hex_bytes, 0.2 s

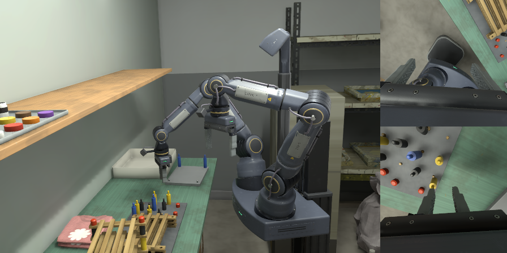R -158 662 1655, 0 100 1, -33 -1 94, 33. L 88 383 1211, 0 100 0, -62 0 79, 110. Base. Camera 793, -1 24 97, 100 4 0

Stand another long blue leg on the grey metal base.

9B366281B8078007F4B208017FB800800800800000800800800
